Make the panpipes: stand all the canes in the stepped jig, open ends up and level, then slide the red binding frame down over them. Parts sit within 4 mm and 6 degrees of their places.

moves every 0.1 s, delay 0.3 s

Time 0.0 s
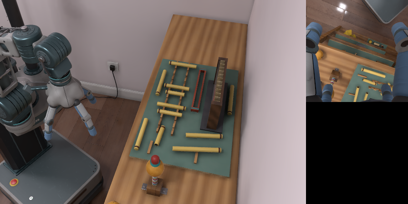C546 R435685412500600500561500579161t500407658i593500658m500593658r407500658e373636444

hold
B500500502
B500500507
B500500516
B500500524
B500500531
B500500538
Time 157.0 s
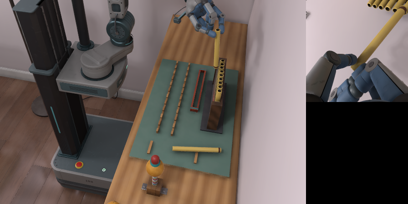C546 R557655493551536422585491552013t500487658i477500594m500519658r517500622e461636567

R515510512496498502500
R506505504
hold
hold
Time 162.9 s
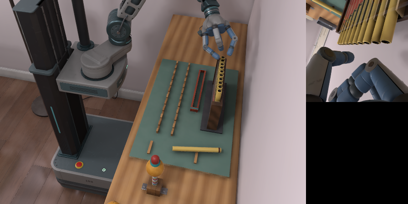C546 R566687493519552417591459495028t500479657i477500594m500526657r517500622e493645565

R481508453515521481500
R478511453515520482500
R478516453516520484500
R477520454517519486500e501504468
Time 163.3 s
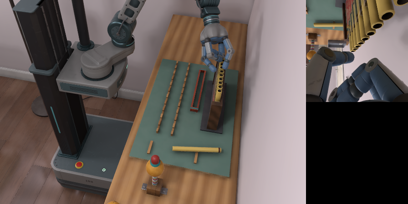C546 R559688474514564425566437459028t500479657i477500594m500526657r517500622e492643555

R477525456517517488500e502506466
R475529459517516490500
R475533462518514492500
R476536464519511493500
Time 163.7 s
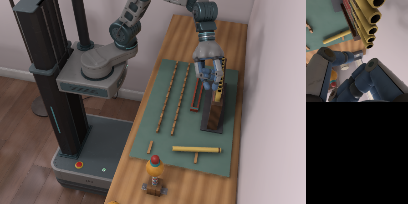C546 R549696452510579440530440426028t500479657i477500594m500526657r517500622e493644538

R475538468519509494500
R474539472519507495500
R473540476519505495500
R473540479519503495500
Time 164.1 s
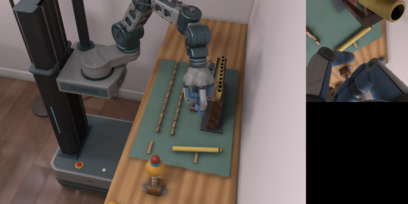C546 R538711437509592461507460409028t500479657i477500594m500526657r517500622e493647520

R474537483517502495500
R478531488515501495500
R484522493511500496500
R490513496507500497500
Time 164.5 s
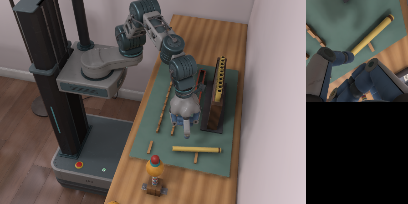C546 R528725429512598483499483401028t500479657i477500594m500526657r517500622e491651505

R496506499
hold
hold
hold
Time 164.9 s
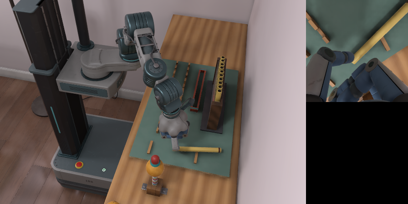C546 R521735425516599499497500400028t500480657i477500594m500526657r517500622e486655491

R501507500
R501513500
R500515500
R499513500
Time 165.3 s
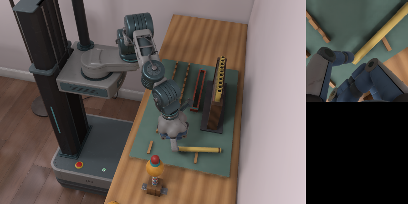C546 R521737425517599500497500400028t500480657i477500594m500526657r517500622e486655490

R500511500
R501509500e501506501
R500506500
hold
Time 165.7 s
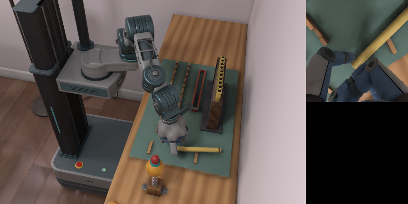C546 R521743425517599500497500400028t500480657i477500594m500526657r517500622e487657489

hold
hold
hold
Rt500509500m500492500
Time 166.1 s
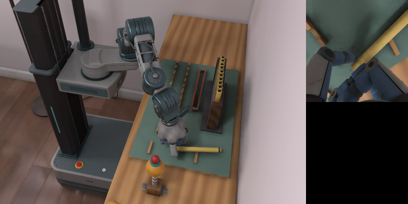C546 R521744425517599500497500400028t500480657i477500594m500526657r517500622e487658490

hold
hold
Rt500503500m500496500
Rt500503500m500494500
Rt500505499m500492499
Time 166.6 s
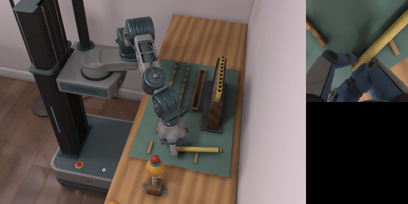C546 R521744425517599500497500400015t500487657i477500594m500521657r517500622e487658490

Rt500506498m500490498
Rt500507497m500489496
Rt500508496m500487494
Rt500508495m500488494
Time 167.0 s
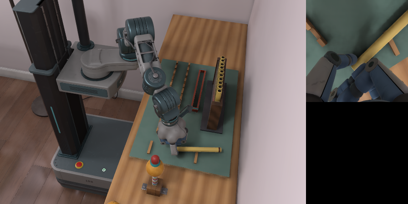C546 R521744425517599500497500400013t500487659i477500594m500520659r517500622e487658490

hold
hold
hold
R501497499500500501500
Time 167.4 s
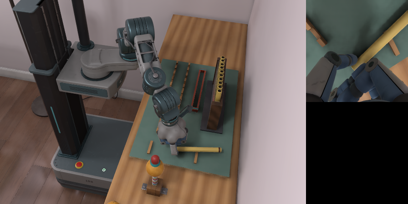C546 R521744425517599500497500400012t500488658i477500594m500519659r517500622e487658490

R501495499499499503500
R501490498497499507500
R501485498496498509500
R504482497494496511500
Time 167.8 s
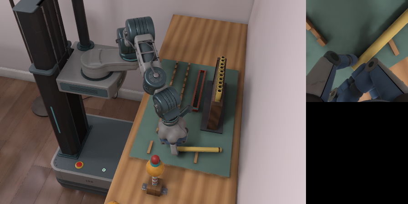C546 R521743425515599499497500400012t500488657i477500594m500519659r517500622e488658490

R505480495492495513500
R507480495490494514500
R508480494488491514500
R509479492484487515500
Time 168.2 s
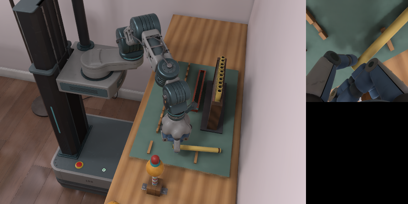C546 R521737423503600493502493400012t500488657i477500594m500519659r517500622e492658493

R510477491480484516500
R512477492477481516500
R513479492476479514500
R512482490476478512500
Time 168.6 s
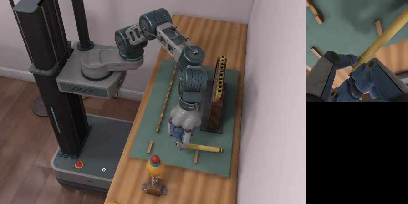C546 R524728420487595473519475405012t500488657i477500594m500519659r517500622e501656498

R511485489477477510500
R512486491478476508500
R514485495479476506500
R518480503479476505500
